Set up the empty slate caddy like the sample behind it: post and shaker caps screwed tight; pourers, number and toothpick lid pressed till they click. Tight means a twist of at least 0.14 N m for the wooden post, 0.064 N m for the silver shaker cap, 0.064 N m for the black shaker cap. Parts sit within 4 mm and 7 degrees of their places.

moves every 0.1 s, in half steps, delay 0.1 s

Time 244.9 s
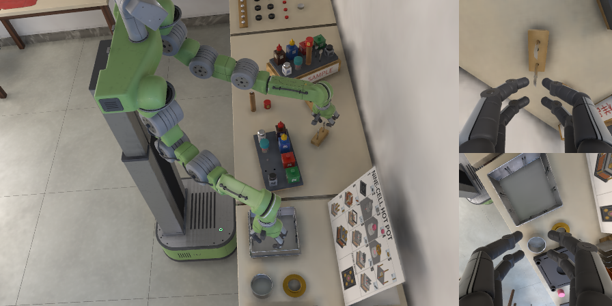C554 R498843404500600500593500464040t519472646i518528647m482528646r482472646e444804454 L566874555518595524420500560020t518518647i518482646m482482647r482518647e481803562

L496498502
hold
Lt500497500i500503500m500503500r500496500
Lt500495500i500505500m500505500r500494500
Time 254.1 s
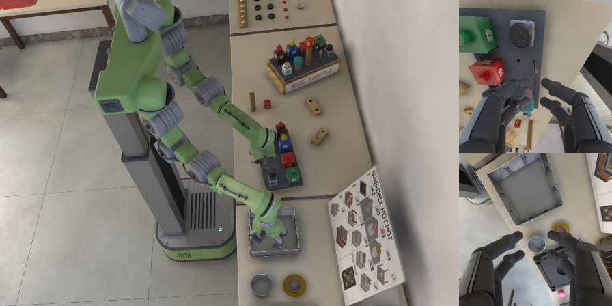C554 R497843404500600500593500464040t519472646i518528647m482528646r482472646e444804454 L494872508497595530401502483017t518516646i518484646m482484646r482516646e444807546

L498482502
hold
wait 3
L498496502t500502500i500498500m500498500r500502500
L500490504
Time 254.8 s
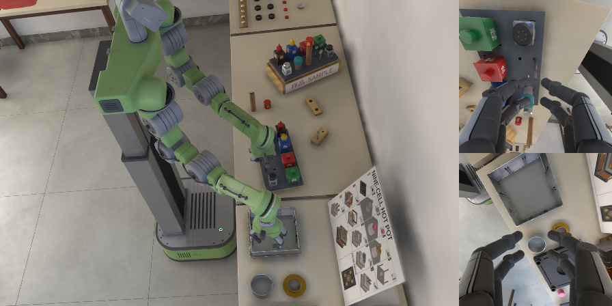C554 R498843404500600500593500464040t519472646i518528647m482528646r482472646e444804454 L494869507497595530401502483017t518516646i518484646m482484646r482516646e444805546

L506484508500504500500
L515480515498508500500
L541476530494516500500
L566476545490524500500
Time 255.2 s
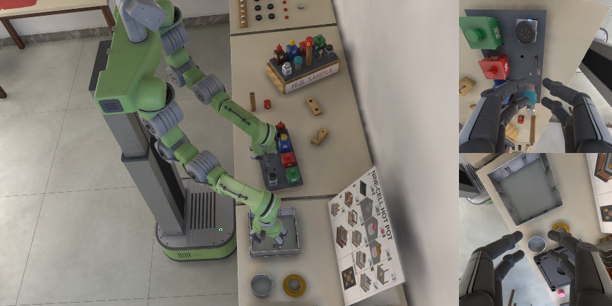C554 R497843404500600500593500464040t519472646i518528647m482528646r482472646e444804454 L496866509498595530401502486020t518518646i518482646m482482646r482518646e445804547

L580478554490530500500
L583480556490532500500
L585484556488534501500
L585492556488534501500
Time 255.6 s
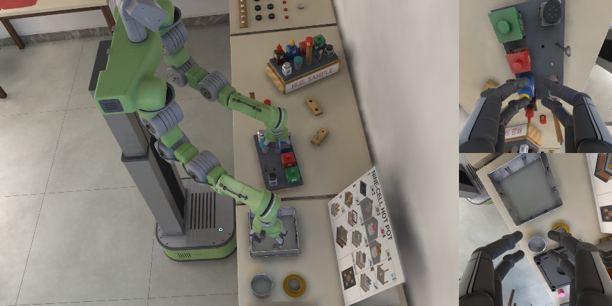C554 R498843404500600500593500464040t519472646i518528647m482528646r482472646e444804454 L513862519503597523400501506020t518518646i518482647m482482646r482518646e450806552

L585500558490534502500
L583506558490532502500
L583510558490532504500
L585512558490534504500
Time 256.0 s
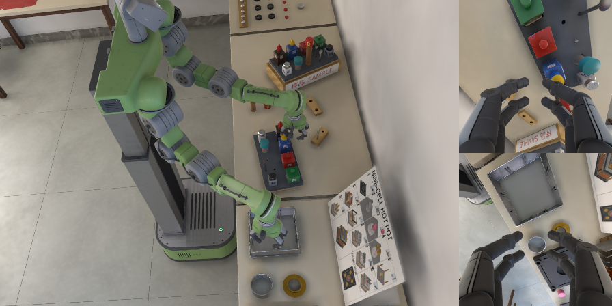C554 R498843404500600500593500464040t519472646i518528647m482528646r482472646e444804454 L532862530504599514405500530020t518518646i518482647m482482646r482518646e460807557

L587512558490534504500
L584510554490532504500
L570510545492526504500
L550508534494520502500
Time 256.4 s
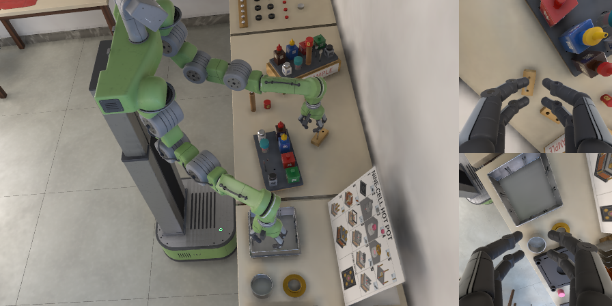C554 R498843404500600500593500464040t519472646i518528647m482528646r482472646e444804454 L551864542502600505415499552020t518518646i518482647m482482646r482518646e475802562

L527506519496512500500
L506504508
L498506504
L496508502
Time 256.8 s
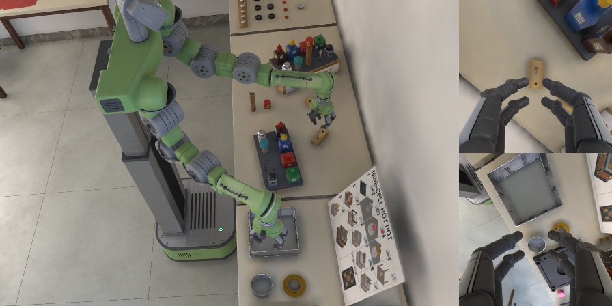C554 R498843404500600500593500464040t519472646i518528647m482528646r482472646e444804454 L558866546501600502420499560020t518518646i518482647m482482646r482518646e483797564

L496508500
L498506500
L498502502
hold
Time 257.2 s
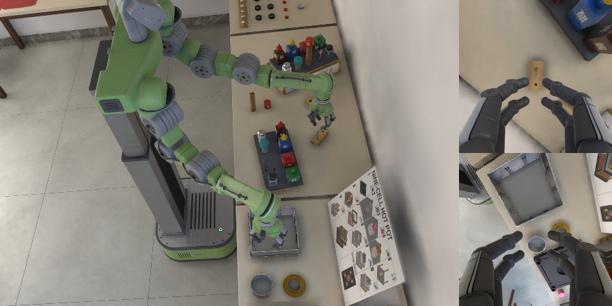C554 R498843404500600500593500464040t519472646i518528647m482528646r482472646e444804454 L558868546501600502420500560020t518518646i518482647m482482646r482518646e483798564

hold
hold
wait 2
L496492502
L496486502
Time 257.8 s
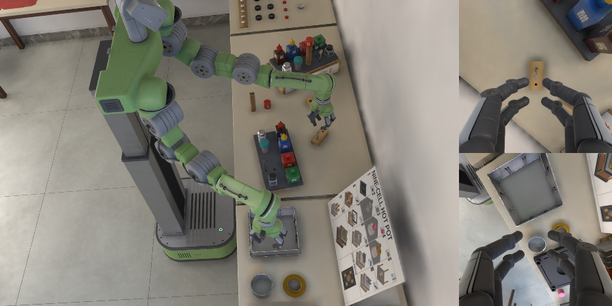C554 R497843404500600500593500464040t519472646i518528647m482528646r482472646e444804454 L558868546501600502420500560020t518518646i518482647m482482646r482518646e482798564

L494484498502500498500
L492486494504498494500
L492496496504498496500
L494504500
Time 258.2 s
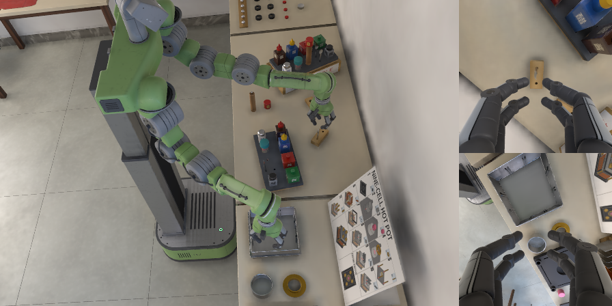C554 R498843404500600500593500464040t519472646i518528647m482528646r482472646e444804454 L558866545503600504420500560020t518518646i518482647m482482646r482518646e481799564

L496508500
L496510502
L498508502
L498504502
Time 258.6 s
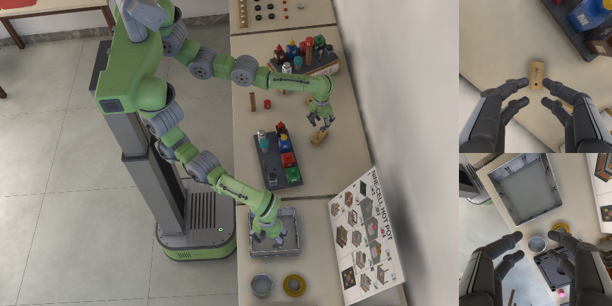C554 R498843404500600500593500464040t519472646i518528647m482528646r482472646e444804454 L558868545504600505419500559020t518518646i518482647m482482646r482518646e481799563

L496502502
hold
hold
hold
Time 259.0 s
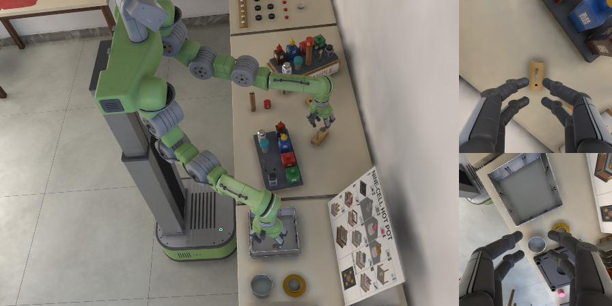C554 R497843404500600500593500464040t519472646i518528647m482528646r482472646e444804454 L558868545504600505419500559020t518518646i518482647m482482646r482518646e481800563

hold
L498518504502498498500
L498538504
L496538502
L498524502
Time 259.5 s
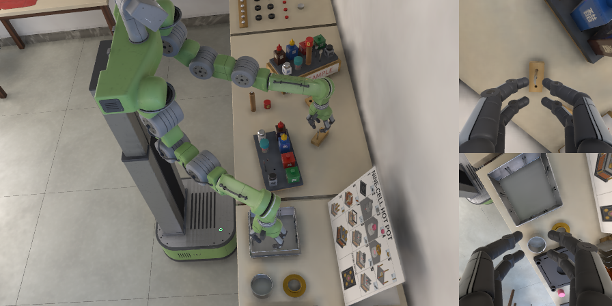C554 R497843404500600500593500464040t519472646i518528647m482528646r482472646e444804454 L558873545504600506419500559020t518518646i518482647m482482646r482518646e481801563

hold
L496502504
L496498502
hold
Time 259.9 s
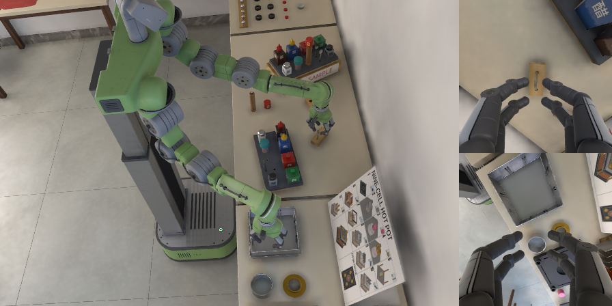C554 R498843404500600500593500464040t519472646i518528647m482528646r482472646e444804454 L558876545504600506419500559020t518518646i518482647m482482646r482518646e481802563

Lt500498500i500503500m500502500r500498500
Lt500495500i500505500m500504500r500496500
Lr500496500
Lt500495500i500505500m500504500r500496500
Lt500495500i500505500m500504500r500496500
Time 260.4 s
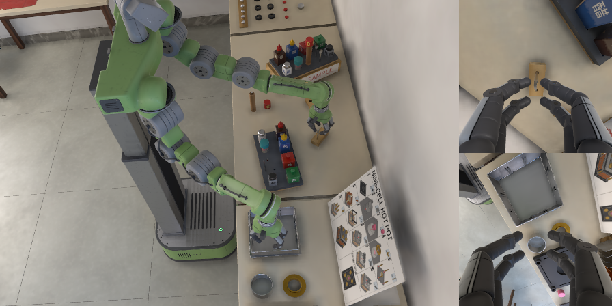C554 R498843404500600500593500464040t519472646i518528647m482528646r482472646e444804454 L558876545504600506419500559013t518514646i518485647m482485646r482515646e481802563

Lt500495500i500505500m500504500r500496500
Lt500495500i500505500m500504500r500496500
Lt500495500i500505500m500504500r500495500
Lt500501500i500500499m500504501
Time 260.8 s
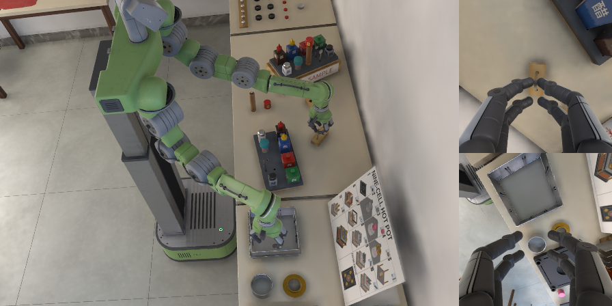C554 R498843404500600500593500464040t519472646i518528647m482528646r482472646e444804454 L558876545504600506419500559003t518509647i518490647m482489646r482511646e481802563

Li500500499m500504500r500495500
Lt500501499m500505500r500496500
Lt500494498i500508498m500504498r500496498
Lt500490496i500513495m500508495r500492495
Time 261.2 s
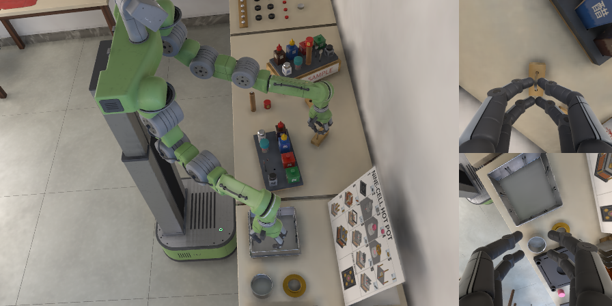C554 R498843404500600500593500464040t519472646i518528647m482528646r482472646e444804454 L558876545504600506419500559004t518510647i518490647m482493647r482507647e481802563

Lt500491497m500508495r500491495
Lr500492496
hold
L496496502
L496484502
L496470502
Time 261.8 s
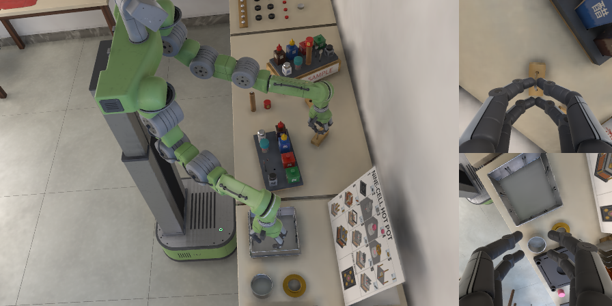C554 R498843404500600500593500464040t519472646i518528647m482528646r482472646e444804454 L558876545504600506419500559000t518508647i518491647m482494646r482506645e481802563

L494466498500498500500
L486468489500494500500
L471468469498486500500
L456468450498478500500
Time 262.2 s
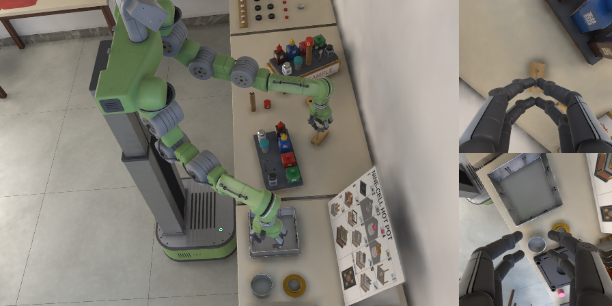C554 R498843404500600500593500464040t519472646i518528647m482528646r482472646e444804454 L556869543504600506417500556000t518508647i518491647m482494646r482506645e478801562

L437468443498470500500
L422470448496468500500
L414470458496466500500
L407470468496466500500
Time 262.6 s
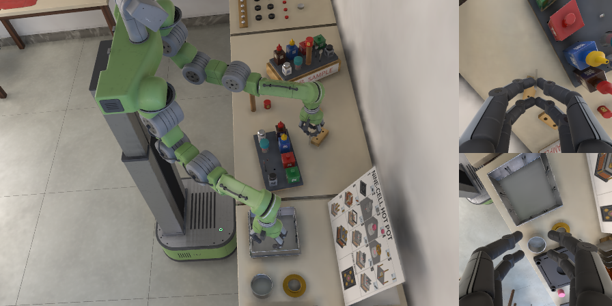C554 R498843403500600500593500464040t519472646i518528647m482528646r482472646e444804454 L545863532504600505408502540000t518508647i518491647m482494646r482506645e470803559

L405474474496466500500
L407478474496466502500
L409486470496466502500
L414498464496466500500
